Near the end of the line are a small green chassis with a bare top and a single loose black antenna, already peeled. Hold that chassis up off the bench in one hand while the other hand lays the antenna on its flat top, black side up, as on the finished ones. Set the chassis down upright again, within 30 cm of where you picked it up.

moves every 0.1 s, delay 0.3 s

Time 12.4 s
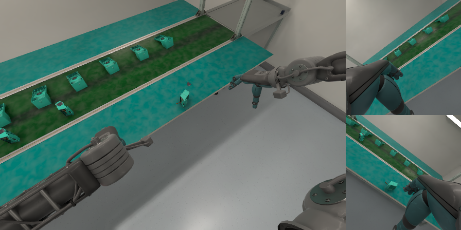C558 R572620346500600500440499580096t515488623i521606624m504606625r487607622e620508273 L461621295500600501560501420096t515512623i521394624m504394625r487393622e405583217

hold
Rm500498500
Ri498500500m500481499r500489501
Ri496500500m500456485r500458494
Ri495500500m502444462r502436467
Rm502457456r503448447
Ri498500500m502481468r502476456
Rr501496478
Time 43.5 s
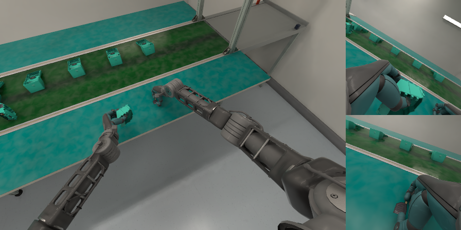C559 R472689386476596485455503589020t517521607i517568608m506544574r490540566e555622307 L441657348546546576586500448019t515471624i520438625m504436625r488432621e415617213

Rm500500497
Rm500500497r500500497
hold
Rm500500497r500501497
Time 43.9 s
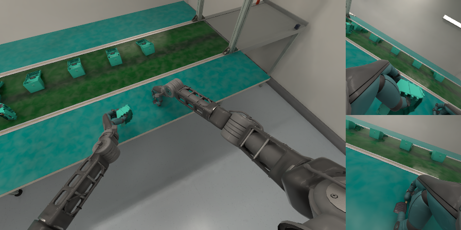C559 R472689386476596485455503589019t517522607i517569608m506544570r490540562e555622307 L441657348546546576586500448019t515471624i520438625m504436625r488432621e415617213

hold
Rm500500497r500501498 Lt500482495i501512496r500502499
hold
Rm500501498r500501498
hold
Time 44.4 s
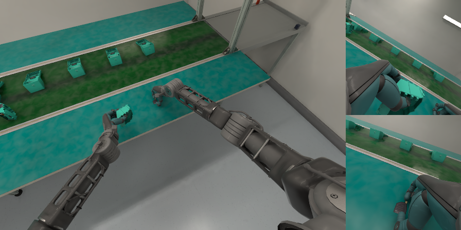C559 R472689386476596485454503589019t517522607i517569608m506544566r490541558e555622307 L441657348546546576586500448019t515471624i520438625m504436625r488432621e415617213

hold
R500502498
R500503498
R500503498
R500502498
R500501498
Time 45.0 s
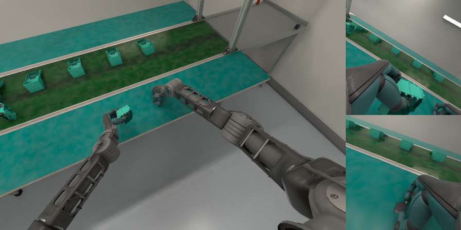C559 R472689386477596485454503589020t517522607i517569608m506545563r490542556e555622307 L441657348546546576586500448019t515471624i522438625m504436625r488432621e415617213

R500500498
R500498498
R500496498
R501493499t501507498i501494499m500500499r500501500
R500491501t500503500
R500493501t499490504i498508505m500499508r500498507
Rt499491503r500498507
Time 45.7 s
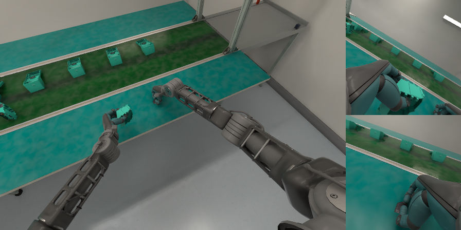C559 R472688385477596484455503589000t518536603i519556603m506545563r490542556e556622307 L441657348546546576586500448019t515471624i522438625m504436625r488432621e415617213

hold
R500500500t500497501i499505501r500499505
R501499499t499491502i499509500m500500502 Lt501482495i499511496r500501500
R503497497m500500502
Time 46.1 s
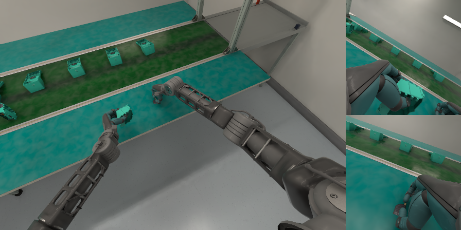C559 R472686385477596484455503589009t517530606i518563607m506543570r490541562e557622307 L441657348546546576586500448019t515471624i522438625m504436625r488432621e415617213

R507495493t499494500m500500503
R510493490
R510494491
R507495493
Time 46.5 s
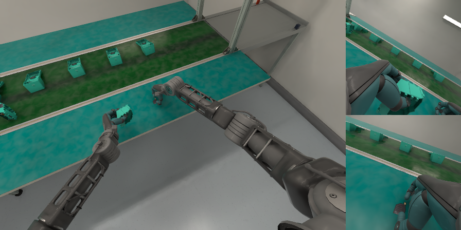C559 R473685385476596484455503589021t517522608i517572608m506543572r490540566e558622307 L441657348546546576586500448019t515471624i521438625m504436625r488431621e415617213

R503497496
hold
hold
R499501502
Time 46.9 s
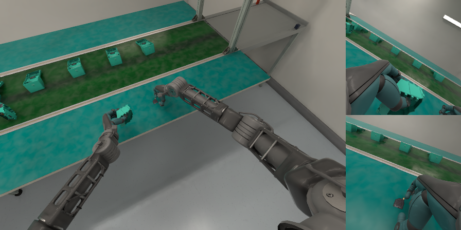C559 R476683381477596485455503589022t516521607i517573608m506544574r490540566e566624306 L441657348546546576586500448019t515471624i521438625m504436625r488431621e415617213

R497502504
R494504507
R491506509
R491510509500500499500
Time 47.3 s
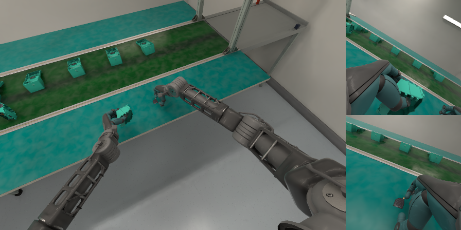C559 R476683381477596484455503589022t516521607i517573608m506544574r490540566e566624306 L441657348546546576586500448019t515471624i521438625m504436625r488431621e415617213

R493511507
R496510504 Lt502482495r500502499
R499508502
R500504501
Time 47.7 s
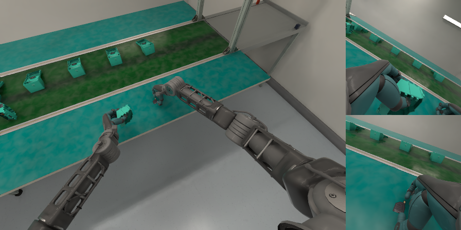C559 R473686385477596484455504589022t516521607i517573608m506544574r490540566e559622307 L441657348546546576586500448019t515471624i521438625m504436625r488431621e415617213

hold
hold
hold
hold
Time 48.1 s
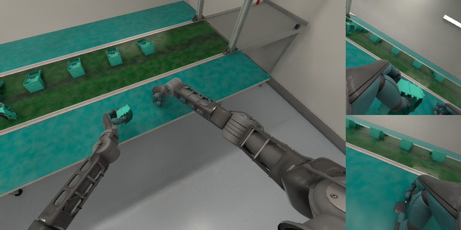C559 R472689386477596484455504589022t516521607i517573608m506544574r490540566e556622307 L441657348546546576586500448019t515471624i521438625m504436625r488432620e415617213

R500502500
R500503500
R500504500
R500504500
R500505499
R500505499
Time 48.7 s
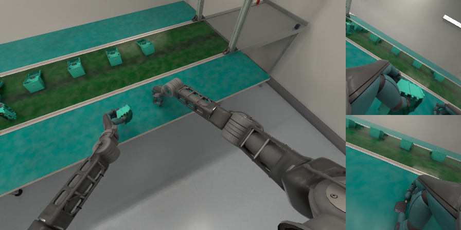C559 R472689386478596484455504589022t516521607i517572608m506544574r490540566e555622307 L441657348546546576586500448019t515471624i521438625m504436625r488432620e415617213

Ri499502501
hold
hold
Ri499503502
hold
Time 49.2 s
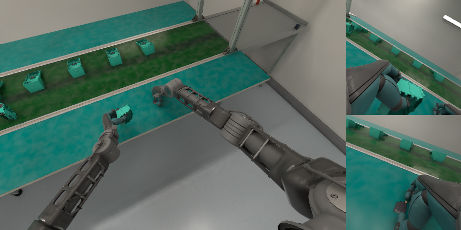C559 R472690386477596485455503589022t517521606i517571607m506544574r490540566e555622307 L441657348546546576586500448019t515471624i521438625m504436625r488432620e415617213

Ri499504502
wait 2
Rt500505500i500497501
Ri500496501
hold
Rt500499500i501496501
Rt500504499i500496499m500500499r500501499
Rt500509497i501492497m500500497r500500497
Rt501515495i502489495
Rt501514496m500500497r500500497
Rm500500497r500500497
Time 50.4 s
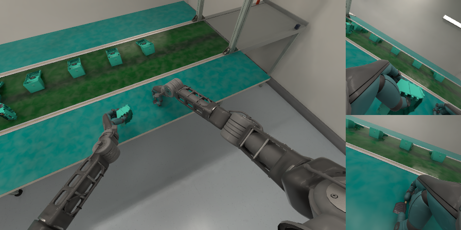C559 R472689386477596485455503589020t517521607i517568607m506544574r490540566e555622307 L441657348546546576586500448019t515471624i521438625m504436625r488432620e415617213

Rm500500497
Rm500500497r500500497
hold
Rm500500497r500501497
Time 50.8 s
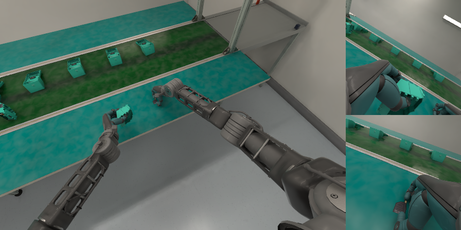C559 R472689386477596485455503589019t517522607i518569607m506544570r490540562e555622307 L441657348546546576586500448019t515471624i521438625m504436625r488432620e415617213

hold
hold
R500502498m500501497r500501498
hold
hold
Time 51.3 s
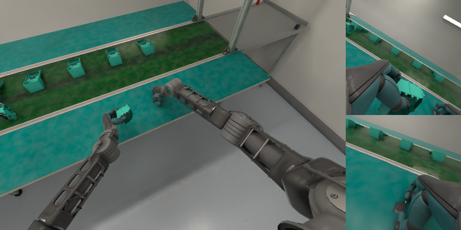C559 R472689386477596485455504589019t517522607i518569607m506544565r490541558e555622307 L441657348546546576586500448019t515471624i521438625m504436625r488432620e415617213

R500502498i502487495r500502499
R500500498
R500499498 Li499512496r500501500
R500497498
R500495499t501507498i501494499
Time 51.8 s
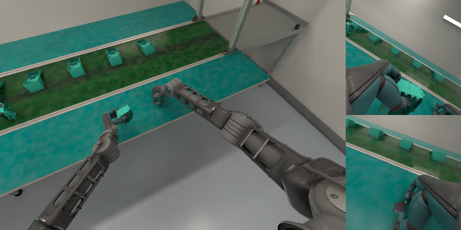C559 R473689386478596485455504589019t517523607i518570608m506545563r490543555e555622307 L441657348546546576586500448019t515471624i521438625m504436625r488432620e415617213

R500493500t499491503i498507505m500500502r500499503
R500495501t499491504m500499508r500497508
Rt499493503
Rm500500506r500499506
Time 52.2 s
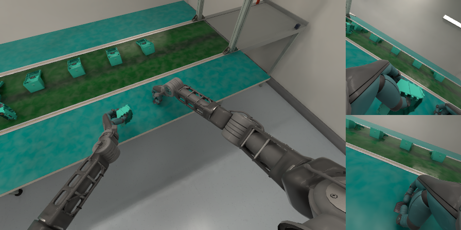C559 R472688385477596484455504589000t518537603i520556603m506545563r490544555e556622307 L441657348546546576586500448019t515471624i521438625m504436625r488431621e415617213

R500500500i500501500m500500505r500499504
R501499499
R502498498t500498500i500503500m500500502
R504496496t500492501i499508500m500500501
